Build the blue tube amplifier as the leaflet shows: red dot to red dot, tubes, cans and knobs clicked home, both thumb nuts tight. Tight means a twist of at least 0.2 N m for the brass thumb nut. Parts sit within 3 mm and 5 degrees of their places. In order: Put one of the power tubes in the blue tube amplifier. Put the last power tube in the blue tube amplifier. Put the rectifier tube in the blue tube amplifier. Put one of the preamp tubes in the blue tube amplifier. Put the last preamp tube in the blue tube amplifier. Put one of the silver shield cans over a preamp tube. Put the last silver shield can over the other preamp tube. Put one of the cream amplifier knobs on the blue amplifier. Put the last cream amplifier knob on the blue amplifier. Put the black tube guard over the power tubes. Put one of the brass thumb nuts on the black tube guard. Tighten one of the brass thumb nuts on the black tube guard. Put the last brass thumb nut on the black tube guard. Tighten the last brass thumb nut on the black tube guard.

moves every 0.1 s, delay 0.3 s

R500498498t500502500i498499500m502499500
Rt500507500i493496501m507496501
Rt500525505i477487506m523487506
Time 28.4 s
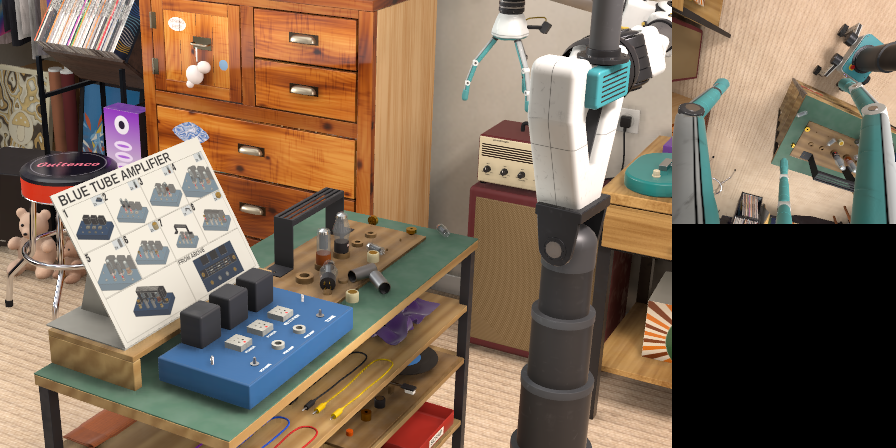C521 R605664880500600500439500420175t500404700i583548700m417548700e688615849

Rt500529506i475486506m525486506
Rt500529505i475485505m525485505
Rt500529502i475485502m525485502
Rt500523500i480488500m520488500
Rt500518499i484491499m516491499
Rt500512497i489494497m511494497
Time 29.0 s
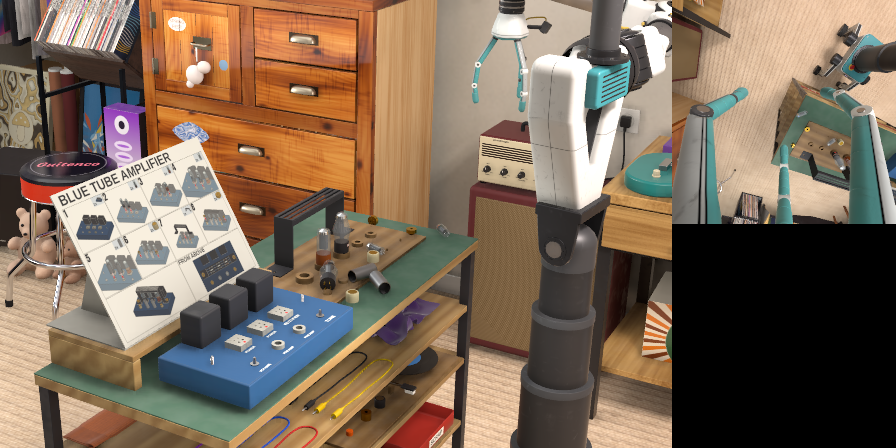C521 R605664880500600500439500420118t500435705i557533706m443533706e688615849

Rt500510497i491495497m509495497
Rt500509496i492496496m508496496
Rt500508496i492496496m508496496
Ri494497497m506497497
Rt500503499
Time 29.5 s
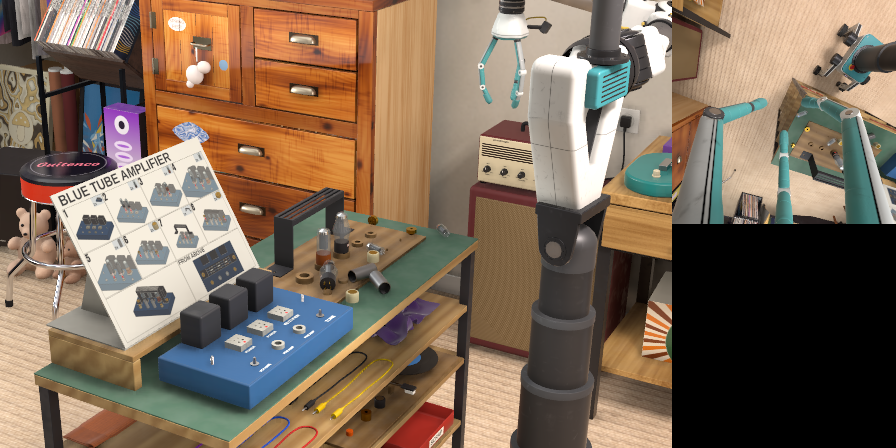C521 R605664880500600500439500420056t500466703i530517703m470517703e688615849

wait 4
R500498497
hold
hold
R500498497
hold
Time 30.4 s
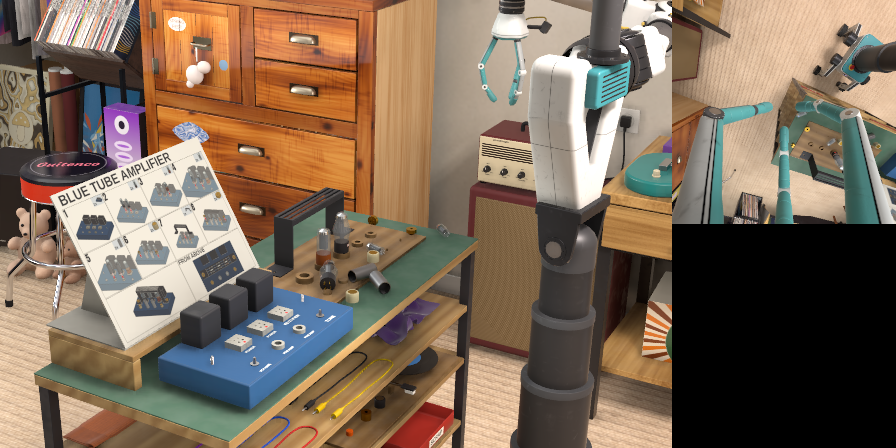C521 R605663880500600500439500420041t500473700i523514700m477514700e688615849

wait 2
B500502503
B500508512
B500517526
R497497496 B499527541
B499536553
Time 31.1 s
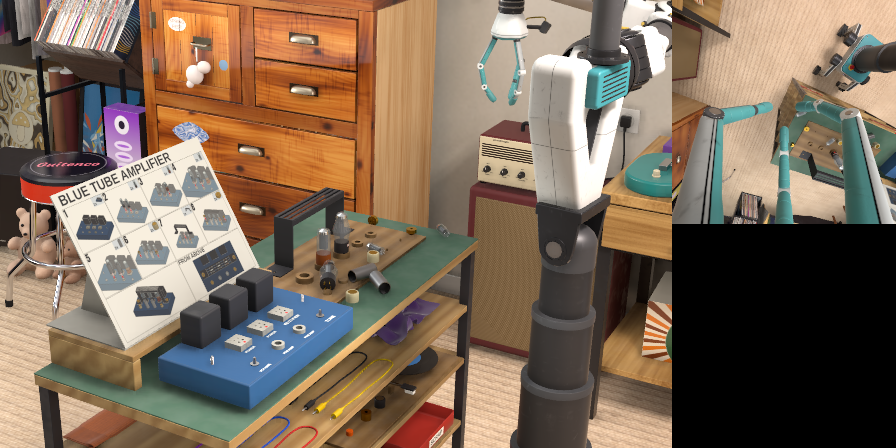C521 R602664879500600500441500420041t500473700i523514700m477514700e685614849

B499542562
B498546569
B498547573
B498546574
B498544570
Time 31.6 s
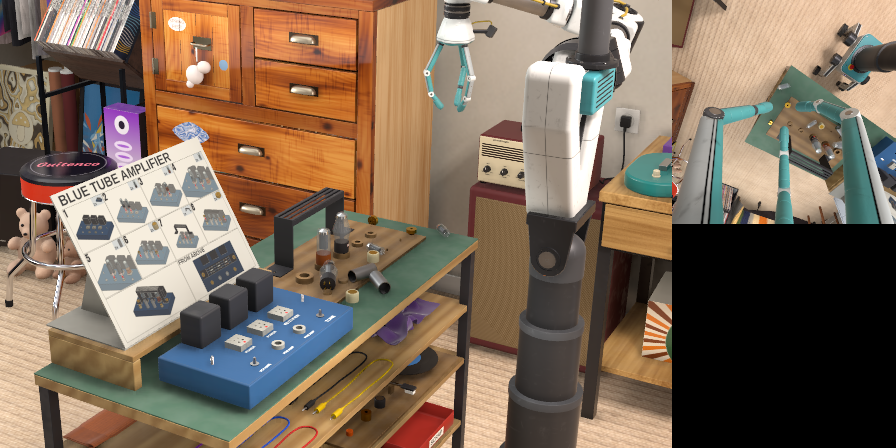C521 R560663857500600500458500409041t500473700i523514700m477514700e647615845

B497541564
B498535555
B499527543
B500518529
B500509515
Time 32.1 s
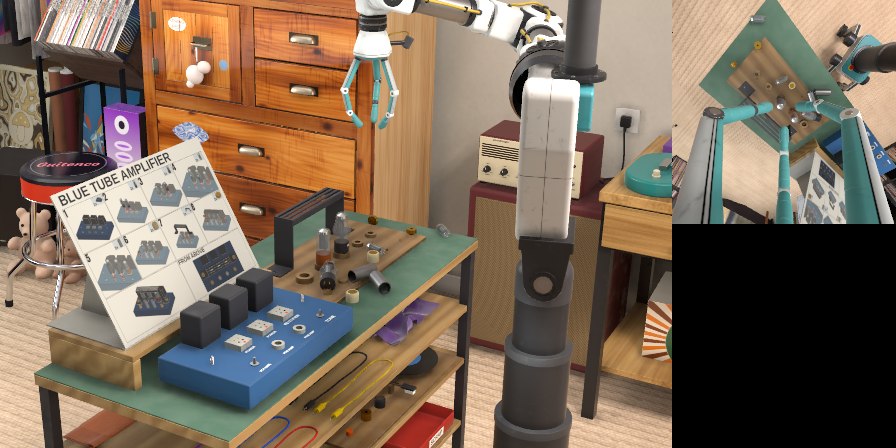C521 R520663823500600500480500402041t500473700i523514700m477514700e611615833

hold
hold
hold
hold
hold
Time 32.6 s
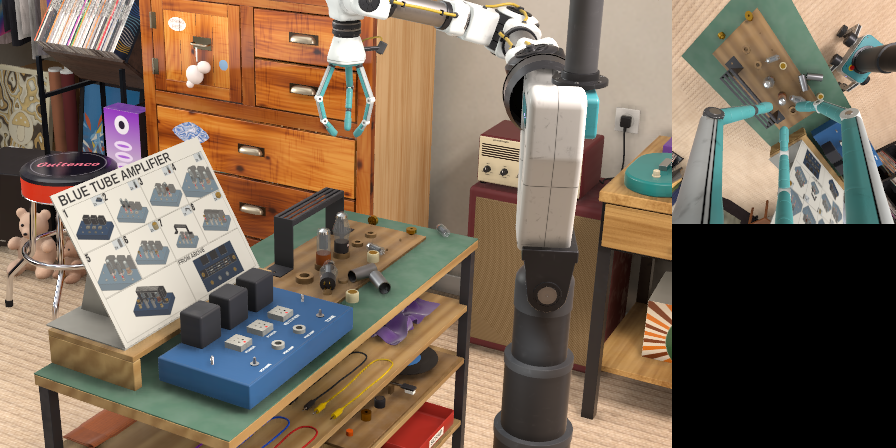C521 R509663811500600500487500401041t500473700i523514700m477514700e597614826

hold
hold
hold
hold
hold
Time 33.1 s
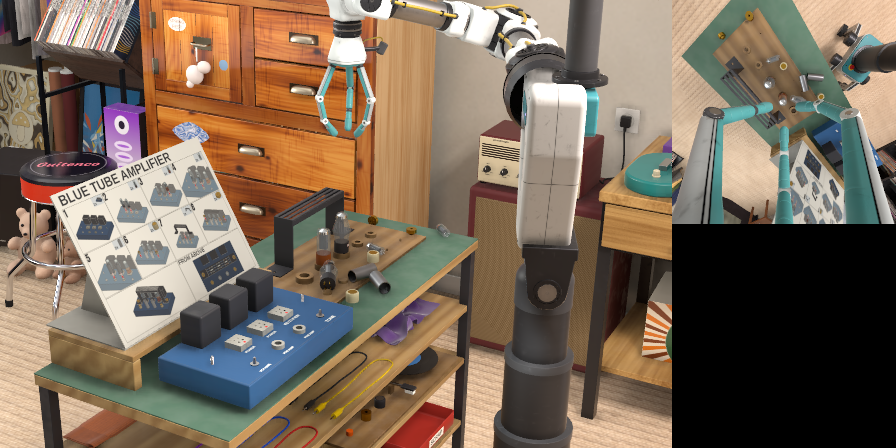C521 R509663811500600500487500401041t500473700i523514700m477514700e596614825

hold
R501499499501500500500
R501501501502501500500
R501504504504502501500
R501507508505503501500
R502510512507503502500
R502513515510504503500
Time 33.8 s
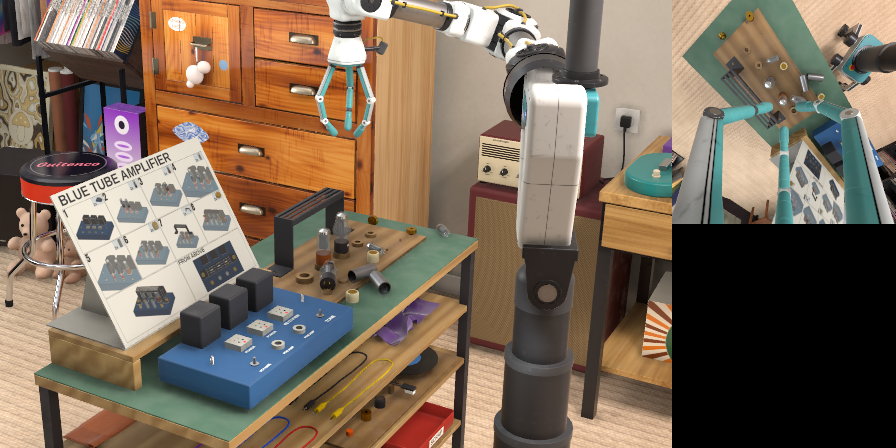C521 R509664811500600501487501401041t500473700i523514700m477514700e596615826

R503515517512504503500
R503517519514505504500
R504518521515504505500
R505520522516504506500
R506520522516503507500
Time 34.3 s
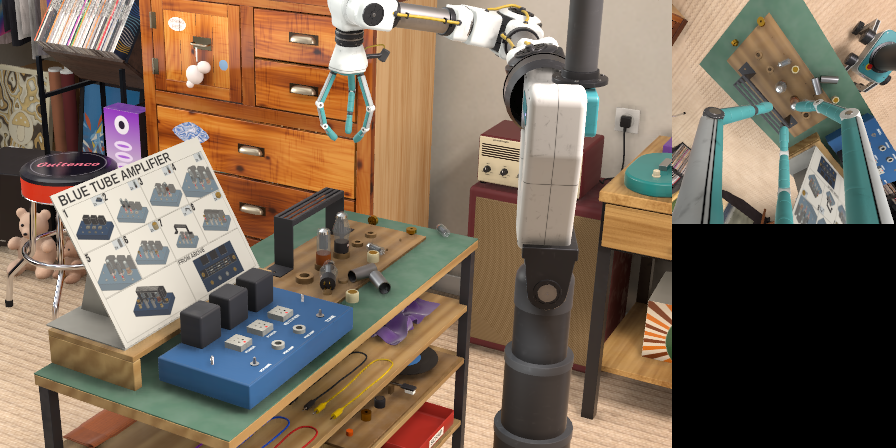C521 R509669818497599513481512403041t500473700i523514700m477514700e600614825

R506520520517501508500
R506520517517500509500
R505518513516498511500
R500513510514499517500e532496495
R492503510509500525500e541508493
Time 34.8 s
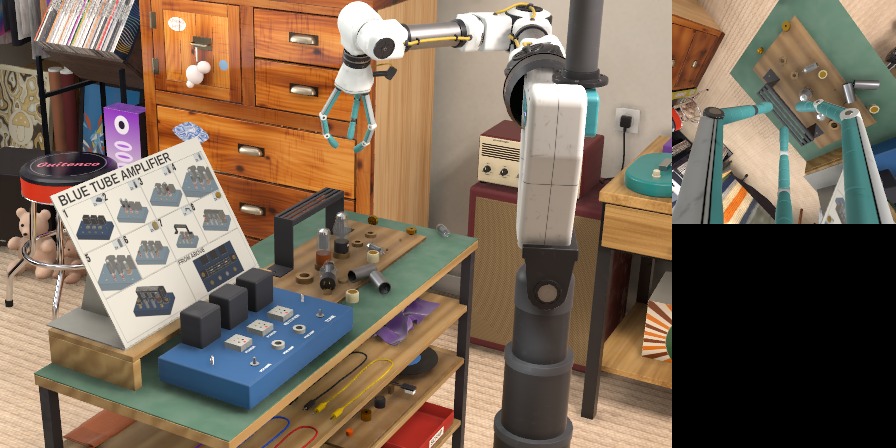C521 R510677829490593534475531408041t500473700i523514700m477514700e607611825

R482488511504501533500
R475474512499502537500
R474463512495501539500e547494484
R476454509493499539500e547489482
R480447506492497538500e547485480
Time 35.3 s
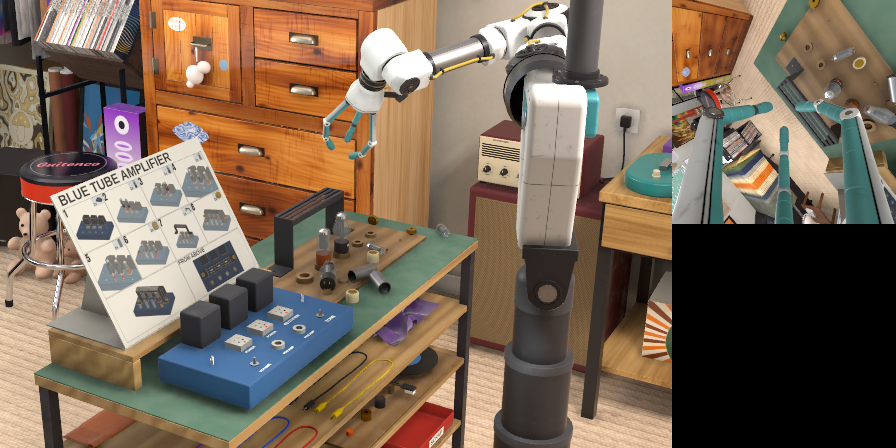C521 R507679835469582547467537413041t500473700i523514700m477514700e618611823

R486442500492494536500e546485478
R489441492492490534500e544488478
R488439482491486532500e537490479
R481439470491481530500e524495486
R471442457491475527500e508501496
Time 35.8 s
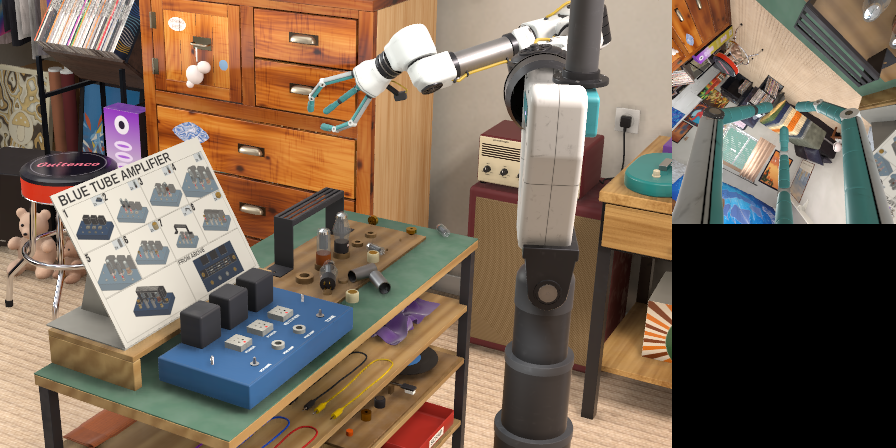C521 R494658838428557539455505411041t500473700i523514700m477514700e639607815

R462448442491469523500e492507506
R460463430491465516500
R464482422492462507500e467518519
R473500421494462499500e462518520
R484519427496464490500e458518519
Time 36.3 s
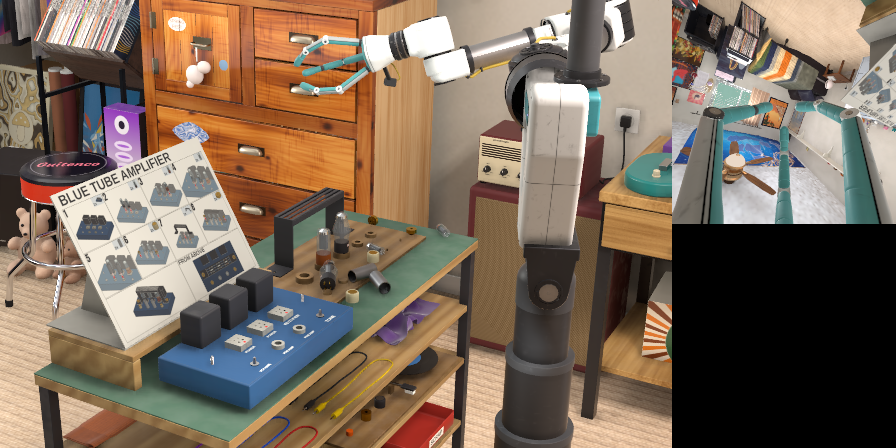C521 R482633822404527509486481403041t500473700i523514700m477514700e641606814

R494538437498467482500e458519518
R503553450500472475500e459517516
R510563466503478469500e459513514
R515569482506484465500e459509512
R519570498509490463500e460507510
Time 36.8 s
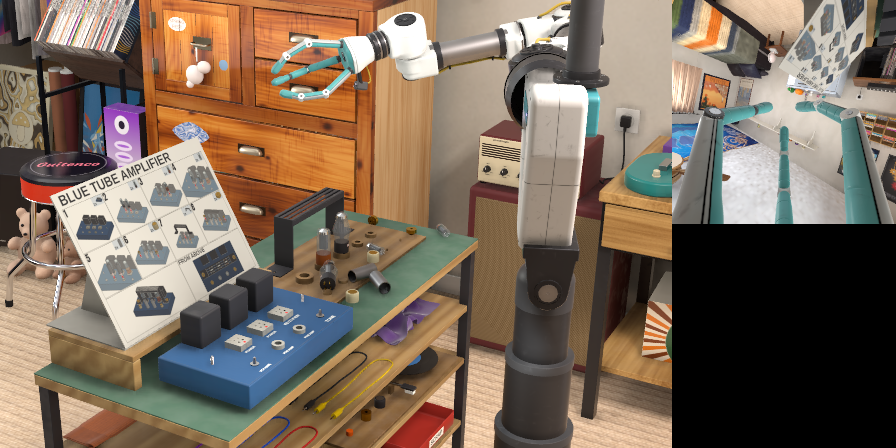C521 R474635793411530465528473408041t500473700i523514700m477514700e629611820

R521568513512496462500e461505508
R522563525514502463500e463504506
R523556534515506464500e465504505
R523548540516510466500
R523539543517512469500
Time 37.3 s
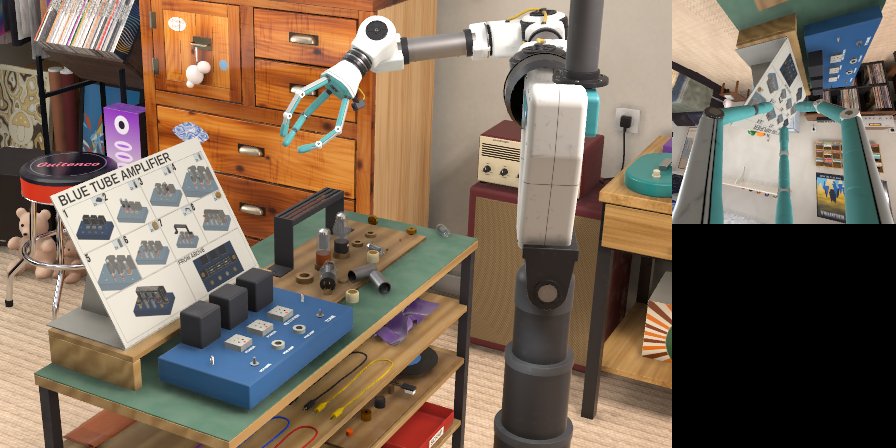C521 R482664785442566452533465412041t500473700i523514700m477514700e613615824

R521531544517514472500
R520523542517514476500
R518516540516514479500
R516511535515513482500
R514507530513512486500
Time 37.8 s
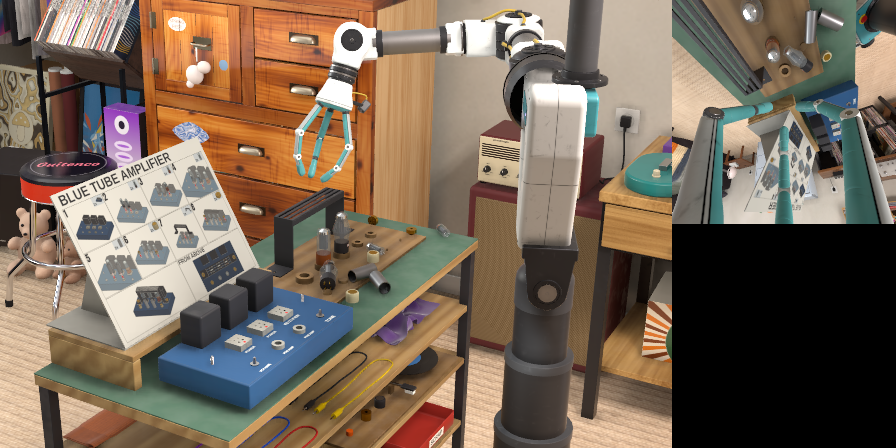C521 R492686802474593473508475404041t500473700i523514700m477514700e600616825

R511504525511511489500
R509501519508508492500
R506500512506506494500
R504499506
hold
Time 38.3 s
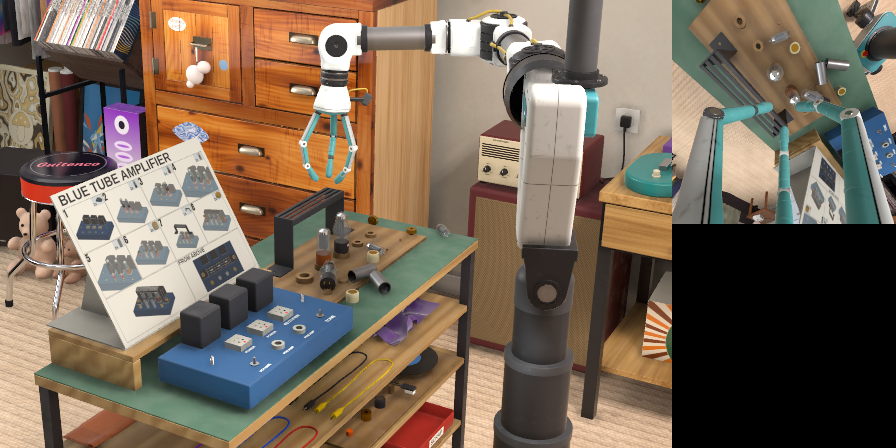C521 R500692819496600496485495401041t500473700i523514700m477514700e592617825

hold
hold
R501487499t500499500i501500500m499500500
R503479499
R511490504
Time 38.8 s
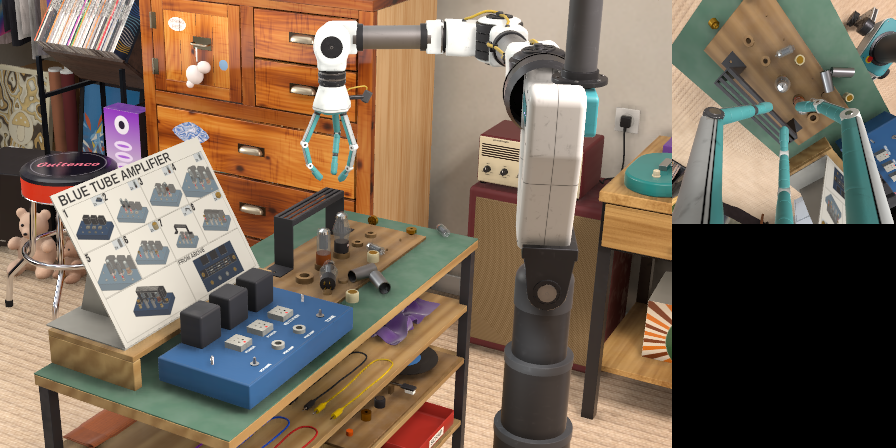C521 R501692822500600500481500402041t500473700i523514700m477514700e590617825

R519511508
R520533509
R516544507
R509543503
R505536500501500500500
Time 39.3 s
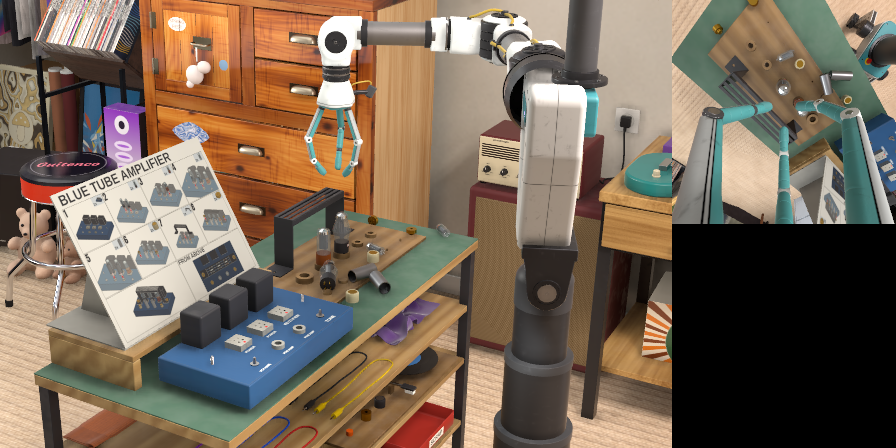C521 R505693824500600500481500402042t500473700i524514700m476514700e594617826

R503523499
hold
hold
hold
hold
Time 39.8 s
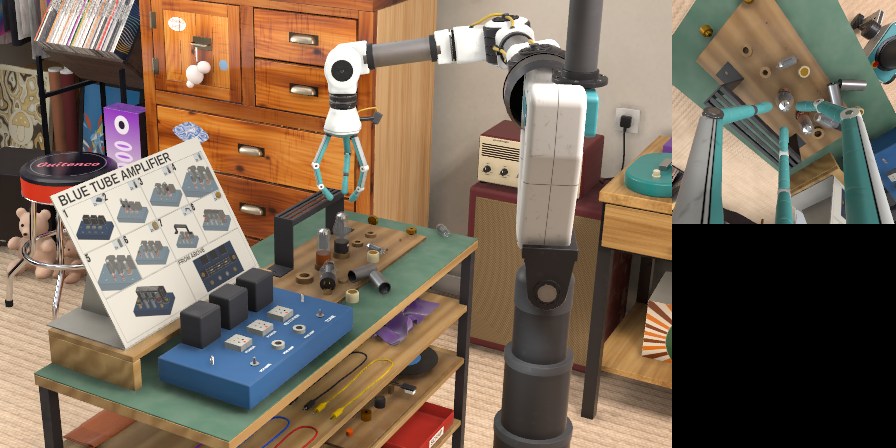C521 R507706825500600500481500402042t500473700i524514700m476514700e595618826

R501503498500510500500
R501507498500520500500
R501516498500528500500
R500523498500528500500
R501528498500521500500
R501528498
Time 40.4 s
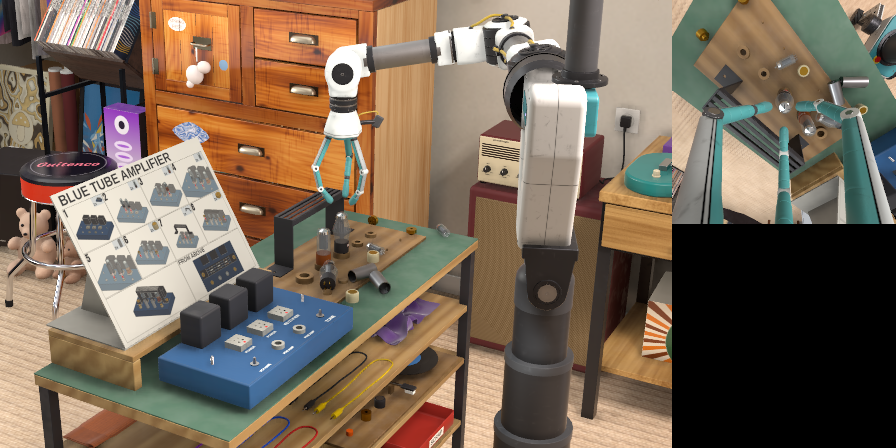C521 R507707825500600500473500404042t500473700i524514700m476514700e595618826

R501520499
R501510499
hold
hold
hold
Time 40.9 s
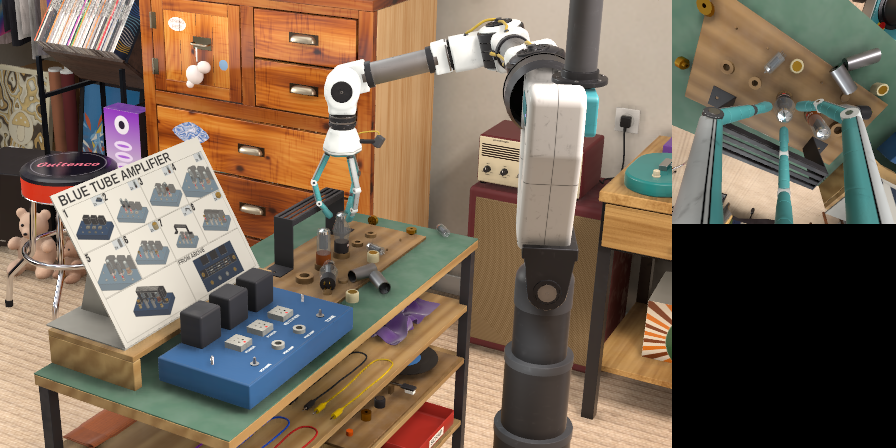C521 R507718825501600500449500414042t500473700i524514700m476514700e593620825

Rt500503500i497498500m503498500
Rt500506500i495497500m505497500
hold
Rt500506500i495497500m505497500
Rt500506500i495497500m505497500
Rt500506500i495497500m505497500
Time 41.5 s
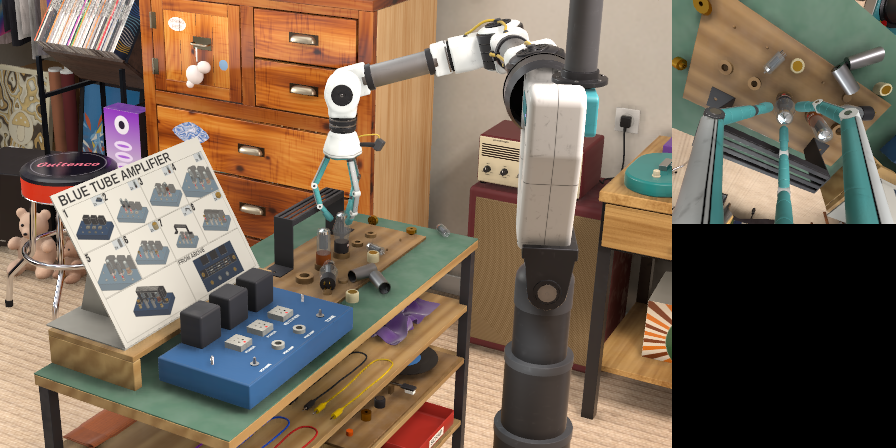C521 R507719825500600500449500414037t500475700i522512700m479512700e593620825

Rt500502499i498499499m502499499
Rt500508497i488494496m512494496
Rt500516494i479488491m521488491
Rt500521492i472484488m528484488
Rm527485488
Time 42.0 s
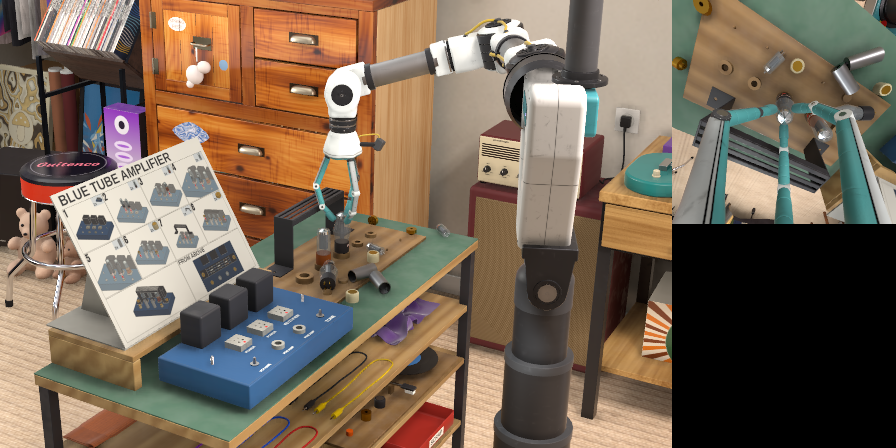C521 R507718825500600500449500414026t500482699i517510700m483510700e593620825

hold
hold
R501487499500497500500t500518494
R501474499500490501500
R501456499500475501500
